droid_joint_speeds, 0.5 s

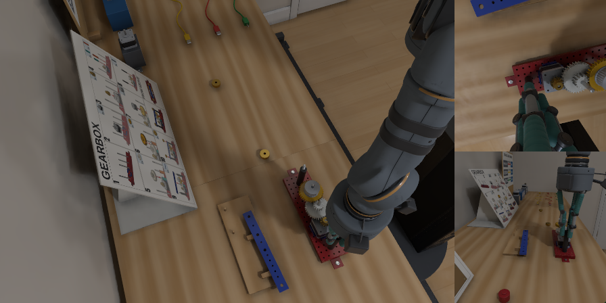R joints 54 -96 43 114 -7 26 5, 409 99 85, 0 0 -100, 51 -86 0, 15. Torso joints 820. Base. Camera 666 251 868, -12 -48 -87, -95 32 -5

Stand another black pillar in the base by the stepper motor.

[0.01, -0.01, 0.00, 0.01, 0.00, -0.01, 0.01, 0.80, 0.000, 0.000, 0.000, 0.000]
